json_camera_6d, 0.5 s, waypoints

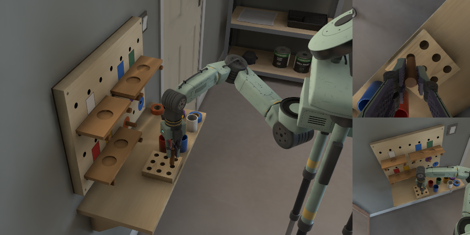R -16 136 1476, -3 80 60, -89 25 -37, 17. Base. Camera 1100, 2 -80 -60
{"arm": {"position": [-0.016, 0.136, 1.476], "rotation": [0.447, 0.551, -0.705, -0.894, 0.247, -0.374], "gripper": 0.017}, "base": [0.000, 0.000, 0.000]}

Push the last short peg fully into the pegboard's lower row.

{"arm": {"position": [-0.030, 0.047, 1.532], "rotation": [0.105, 0.780, -0.617, -0.849, -0.252, -0.464], "gripper": 0.000}, "base": [0.000, 0.000, 0.000]}
